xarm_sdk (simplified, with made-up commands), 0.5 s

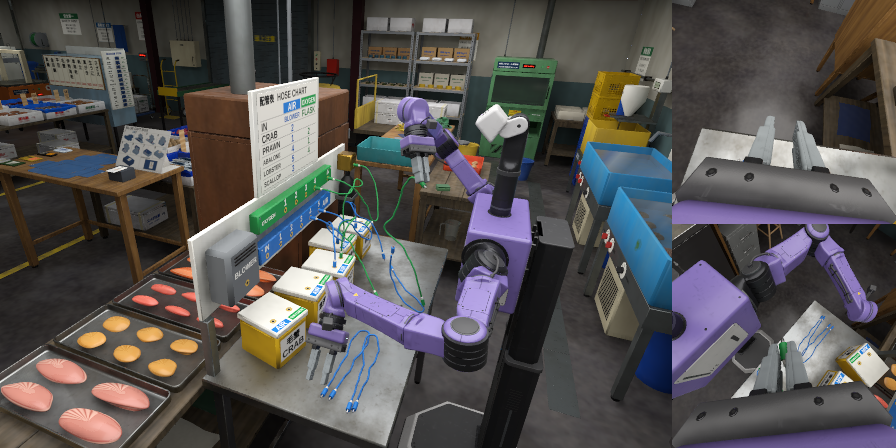R 279 105 546, -32 47 -82, 65 74 17, 12. L 404 568 156, 0 64 -77, 100 0 0, 28. Base. Camera 104 1255 929, 32 -84 -43, -93 -37 3
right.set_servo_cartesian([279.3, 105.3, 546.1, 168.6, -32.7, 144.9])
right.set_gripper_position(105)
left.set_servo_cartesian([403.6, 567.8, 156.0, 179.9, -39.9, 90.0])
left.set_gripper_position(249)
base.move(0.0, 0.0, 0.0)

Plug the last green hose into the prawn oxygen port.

right.set_servo_cartesian([381.5, 125.0, 445.8, 164.0, -9.4, 161.0])
right.set_gripper_position(3)
left.set_servo_cartesian([404.6, 567.5, 155.8, 180.0, -39.9, 90.0])
base.move(0.2, 0.0, 0.0)
